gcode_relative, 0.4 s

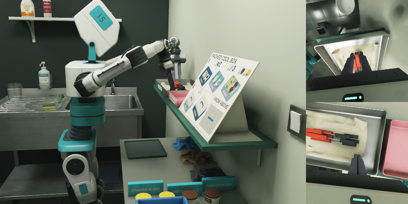R 527 -81 356, 29 8 -95, 3 -100 -8, 2. L 605 157 364, 1 -34 -94, 100 0 2, 24. Base. Camera 178 -1683 673, 14 96 -24, 99 -14 1

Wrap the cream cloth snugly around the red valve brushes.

T1 G91 G1 X0.0 Y0.6 Z0.3 A-0.2 B0.3 C0.0 S0.0
T2 G91 G1 X-2.9 Y2.2 Z21.5 A0.8 B-0.3 C-3.5 S29.0
